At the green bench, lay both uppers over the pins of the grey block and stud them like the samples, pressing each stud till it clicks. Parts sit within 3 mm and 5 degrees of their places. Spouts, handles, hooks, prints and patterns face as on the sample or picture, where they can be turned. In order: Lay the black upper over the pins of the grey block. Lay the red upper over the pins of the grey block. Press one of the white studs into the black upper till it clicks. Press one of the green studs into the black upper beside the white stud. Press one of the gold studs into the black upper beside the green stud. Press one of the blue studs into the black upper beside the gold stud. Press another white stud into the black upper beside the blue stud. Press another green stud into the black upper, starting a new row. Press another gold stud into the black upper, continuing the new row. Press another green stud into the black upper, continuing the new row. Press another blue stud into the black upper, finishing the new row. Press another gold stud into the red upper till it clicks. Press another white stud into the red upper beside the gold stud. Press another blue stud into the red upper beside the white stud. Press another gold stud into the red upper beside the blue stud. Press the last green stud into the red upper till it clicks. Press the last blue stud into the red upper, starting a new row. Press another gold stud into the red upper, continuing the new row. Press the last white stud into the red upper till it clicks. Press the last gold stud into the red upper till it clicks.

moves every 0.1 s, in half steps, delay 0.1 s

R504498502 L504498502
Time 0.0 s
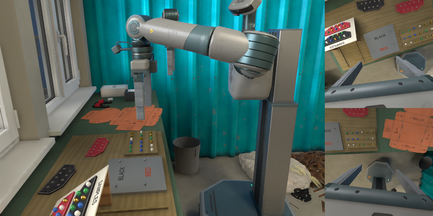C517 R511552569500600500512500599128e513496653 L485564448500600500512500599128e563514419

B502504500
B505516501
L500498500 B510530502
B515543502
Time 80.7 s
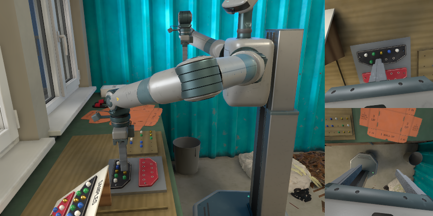C517 R533552619500600500511500599128e546509698 L463621454500600500493500600000e523528399

L507546495
L508548493
L508548493
hold
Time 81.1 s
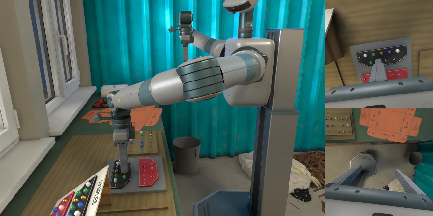C517 R534551619500600500510500599128e546509698 L463622454498600500493500600000e523529399

hold
hold
hold
L505522498
L504498502
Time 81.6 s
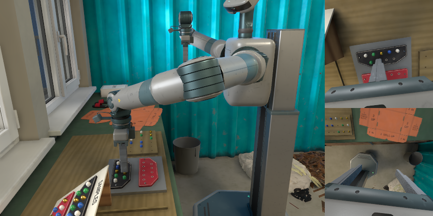C517 R534552619500600500511500599128e546509698 L463622454499600500493500600000e523529399

L504482504e499486502
L506468514500500500524
L515464541
L522470572
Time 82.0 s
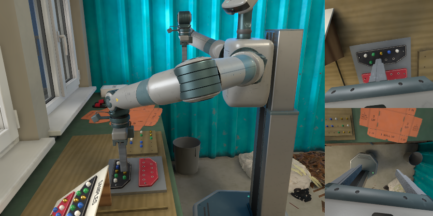C517 R533552619501600500511500599128e546509698 L463620455500600500493500600022e522527400

L529484602
L532494619e435488552
L535498630e428486562
L536498633e424488571
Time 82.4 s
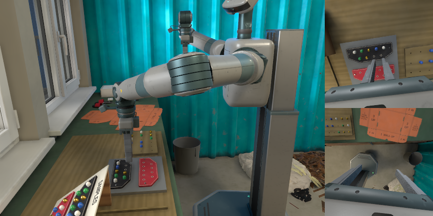C517 R533551619500600500511500599128e546509698 L467617469499600499493501600024e516525404

L539498632e423490577
L539498632e423490586
L538500633e424494589
L536500633e425496599
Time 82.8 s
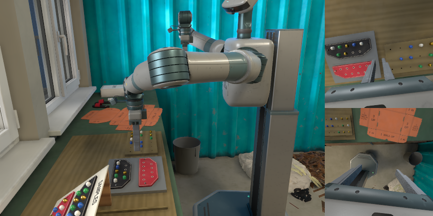C517 R533551619500600500511500599128e546509698 L473617491500600499493501600024e503523417

L536498633e428496607
L537500631e431498613
L537500631e437502616
L537504626e443508617
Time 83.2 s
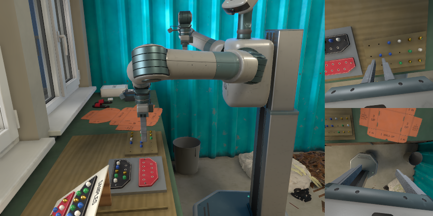C517 R533552619500600500511500599128e546509698 L478617514500600499493501600024e491522435

L530516605e455516603
L521526578e467522578
L512534542e481524546
L507536517e490526520
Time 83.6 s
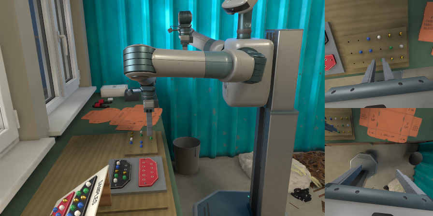C517 R533552619500600500511500599128e546509698 L484620534500600499493501600024e482524455

L504530502
L503524499
hold
L501508498
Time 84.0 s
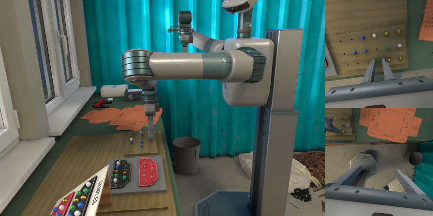C517 R533552619500600500511500599128e546509698 L484625535500600499493501600024e481527456

hold
hold
hold
L503498499
hold
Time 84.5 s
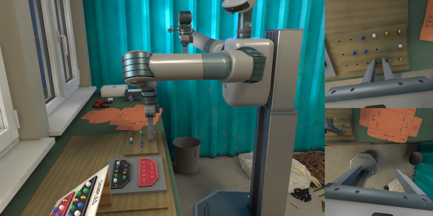C517 R533552619500600500511500599128e546509698 L484626535500600500493500600024e481528456

L503498499500500500476
hold
hold
hold
L501484498
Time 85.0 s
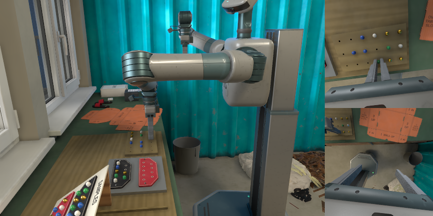C517 R533552619500600500511500599128e546509698 L484626535500600500493500600011e481528456

L499460493
L492442471
L483444436
L474458401
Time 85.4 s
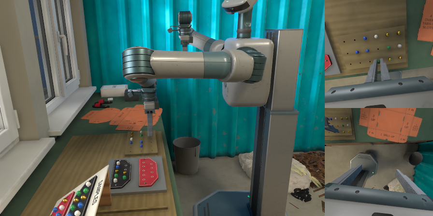C517 R533552619500600500511500599128e546509698 L483620533500600500493500600011e482525454

L468478378e554486384
L464490367e561494383
L463498365500500500500e568502384
L461498364e570504392
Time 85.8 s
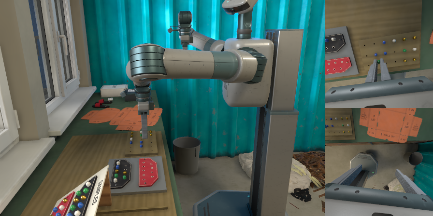C517 R533552619500600500511500599128e546509698 L477616510500600500493500600011e493522431

L462500362e573504400
L461498364
L461498364
L461500364
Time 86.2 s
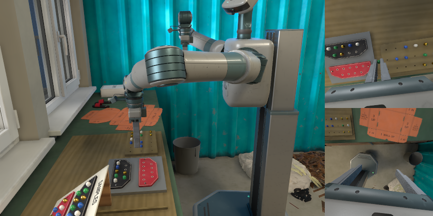C517 R533552619500600500511500599128e546509698 L471616490500600501493499600011e503522418

L463500365
L468506376e558514447
L473514399e544508462
L483518431
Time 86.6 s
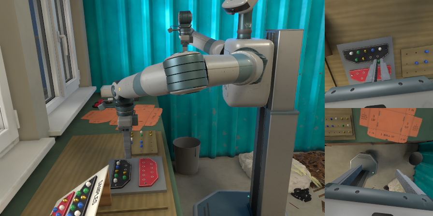C517 R533551619500600500511500599128e546509698 L464617468500600501493499600011e515525405

L491514464
L497508487
hold
hold
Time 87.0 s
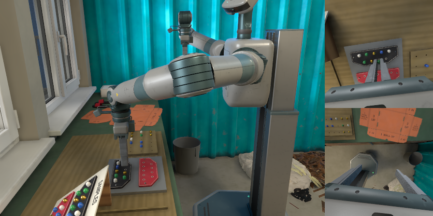C517 R533552619500600500511500599128e546509698 L462619461500600500493500600011e519526402

hold
L502510501
L502522501
L502526501
L502522501
